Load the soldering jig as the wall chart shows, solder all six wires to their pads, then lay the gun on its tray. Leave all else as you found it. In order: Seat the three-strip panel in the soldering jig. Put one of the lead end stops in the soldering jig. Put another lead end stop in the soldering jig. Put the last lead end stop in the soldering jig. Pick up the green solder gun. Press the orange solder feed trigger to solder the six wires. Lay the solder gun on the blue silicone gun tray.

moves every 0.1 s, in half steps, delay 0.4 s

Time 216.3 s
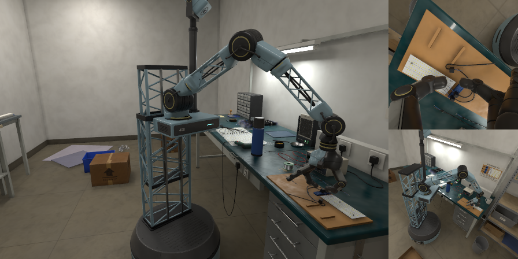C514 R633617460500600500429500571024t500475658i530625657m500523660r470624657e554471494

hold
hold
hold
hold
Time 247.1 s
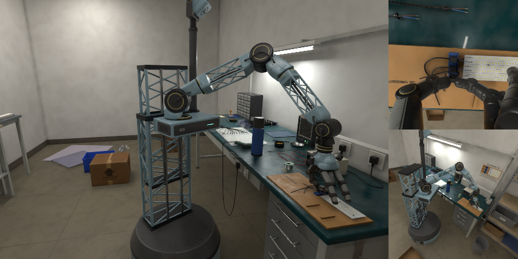C514 R641626477501600500520500402006t500483659i530619661m500512660r470619662e587481546

hold
hold
hold
hold
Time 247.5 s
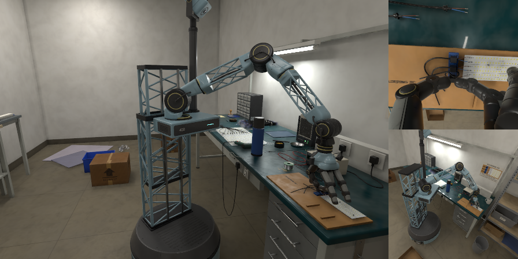C514 R641626477501600500520500402006t500483659i530619661m500512660r470619662e587481546

hold
hold
hold
hold
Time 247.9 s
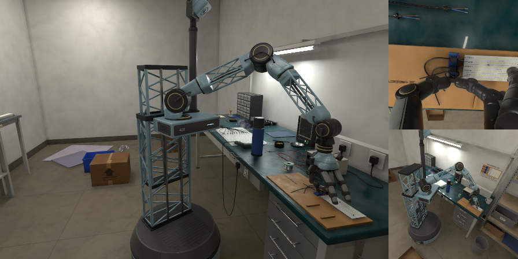C514 R641626477501600500520500402006t500483659i530619661m500512660r470619662e587481546

hold
hold
hold
hold
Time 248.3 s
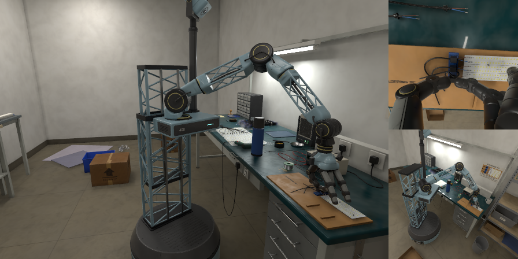C514 R641626477501600500520500402006t500483659i530619661m500512660r470619662e587481546

hold
hold
hold
hold
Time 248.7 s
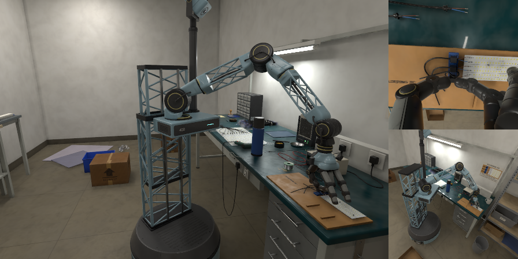C514 R641626477501600500520500402006t500483659i530619661m500512660r470619662e587481546

hold
hold
hold
hold
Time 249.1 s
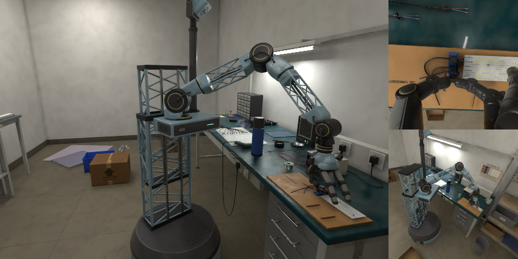C514 R641626477501600500520500402006t500483659i530619661m500512660r470619662e587481546

hold
hold
hold
hold
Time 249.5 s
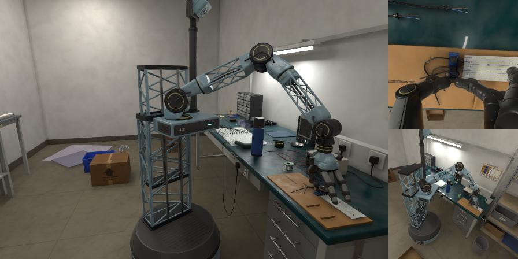C514 R641626477501600500520500402006t500483659i530619661m500512660r470619662e587481546

hold
hold
hold
hold
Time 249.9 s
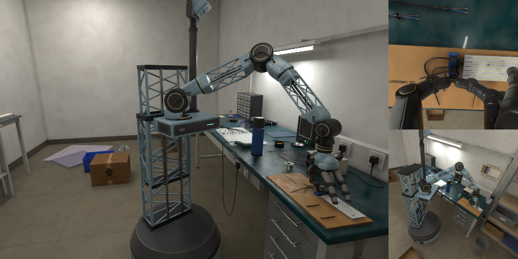C514 R641626477501600500520500402006t500483659i530619661m500512660r470619662e587481546

hold
hold
hold
hold
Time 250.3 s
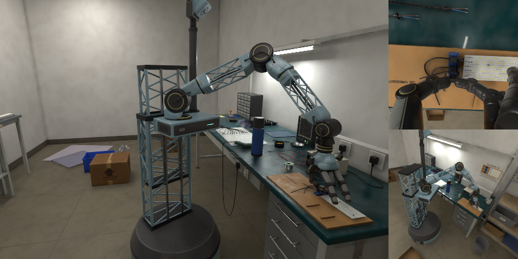C514 R641626477501600500520500402006t500483659i530619661m500512660r470619662e587481546

hold
hold
hold
hold
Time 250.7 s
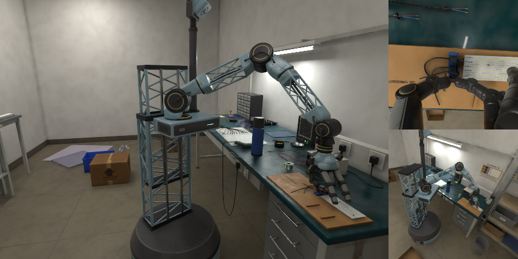C514 R641626477501600500520500402006t500483659i530619661m500512660r470619662e587481546

hold
hold
hold
hold
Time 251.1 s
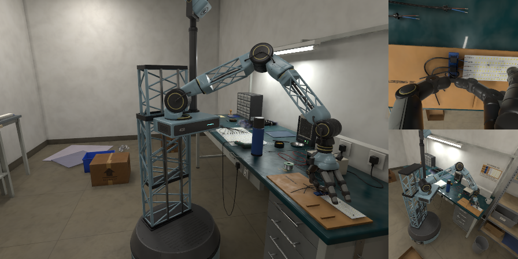C514 R641626477501600500520500402006t500483659i530619661m500512660r470619662e587481546

hold
hold
hold
hold
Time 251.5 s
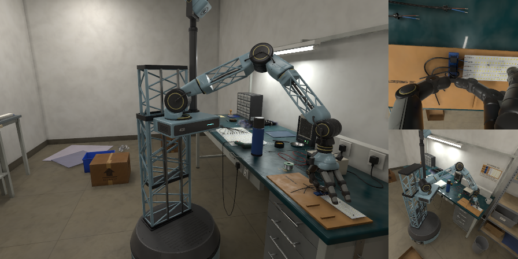C514 R641626477501600500520500402006t500483659i530619661m500512660r470619662e587481546

hold
hold
hold
hold
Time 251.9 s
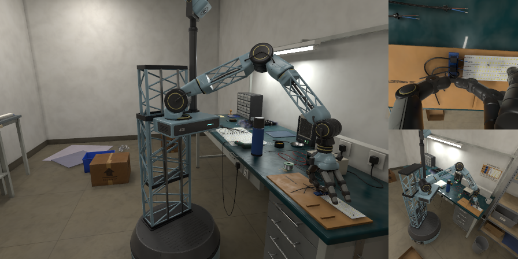C514 R641626477501600500520500402006t500483659i530619661m500512660r470619662e587481546

hold
R500502500
R500506500501500502500
R500508500
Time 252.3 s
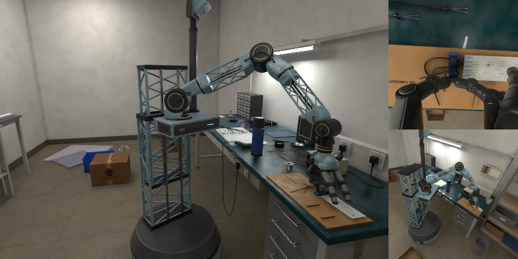C514 R641626477501600500520500402006t500483659i530619661m500512660r470619662e587481546

R500508500
R500510500
R500512500
R500514500
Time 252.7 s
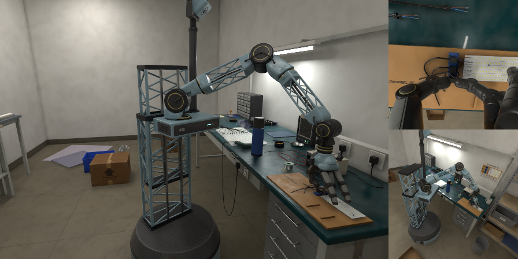C514 R641627477500600500520500402006t500483659i530619661m500512660r470619662e587482546

R500518500t500508496i500504497r500505496
R500520500t500508496
R500522500i500504497m500488494
R500522500i500504497r500503497
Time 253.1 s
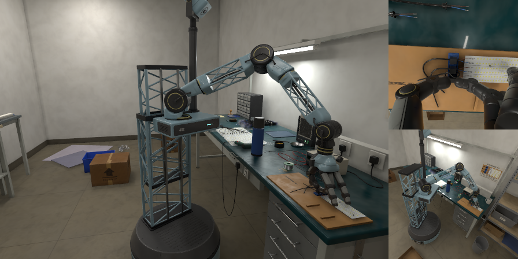C514 R641628476500600500520500402006t500483658i530619661m500513660r470619662e588483546

Ri500504497r500503497
R500514500t500506498r500502498
R500506500
R500500500
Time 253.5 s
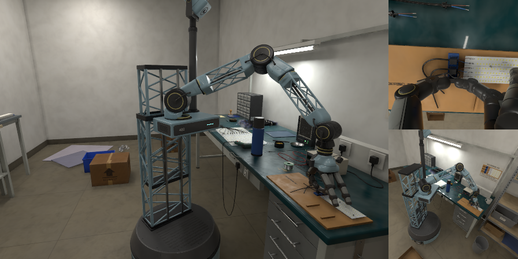C514 R641628476500600500520500402007t500482657i530624657m500513659r470624658e588483545

R501494502
Ri500503497r500500501
hold
R500496500r500501500
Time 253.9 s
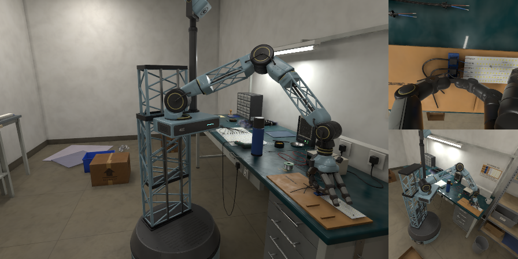C514 R641628476500600500520500402007t500482658i530625656m500512659r470625656e587483546

Rm500488493
hold
Ri500502498r500503497
hold
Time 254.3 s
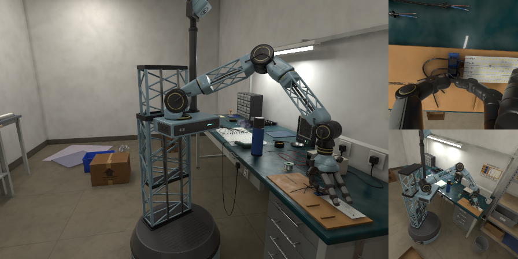C514 R641628476500600500520500402006t500483658i530627655m500512660r470626656e587483546

hold
hold
Rt500502500i500497503m500502500r500497502
Rt500498499m500506499
